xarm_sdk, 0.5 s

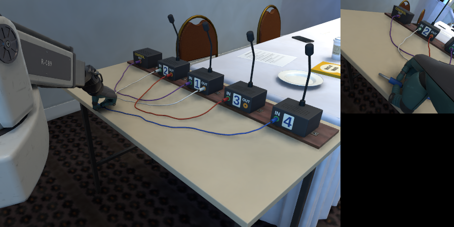R 314 568 -3, -15 22 -96, 82 57 0, 0, tips 17 34 105, 19 58 104, 6 36 87, -9 32 78, -18 32 70. Base. Camera 202 -504 549, 31 81 -49, 93 -36 -1
arm.set_servo_cartesian([314.3, 567.7, -2.5, 179.9, -15.3, 124.8])
arm.set_gripper_position(0)
arm.move_thumb(17.4, 34.1, 104.6)
arm.move_index(19.0, 57.8, 103.8)
arm.move_middle(6.2, 36.2, 86.7)
arm.move_ring(-8.8, 31.6, 78.3)
arm.move_little(-18.4, 32.3, 70.1)
base.move(0.0, 0.0, 0.0)

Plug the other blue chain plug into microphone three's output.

arm.set_servo_cartesian([314.8, 566.3, 0.3, 179.9, -15.3, 124.8])
arm.set_gripper_position(4)
arm.move_thumb(20.1, 54.4, 92.7)
arm.move_index(23.6, 40.2, 91.3)
arm.move_middle(6.3, 33.3, 79.9)
arm.move_ring(-8.7, 30.0, 72.0)
arm.move_little(-15.8, 31.4, 64.0)
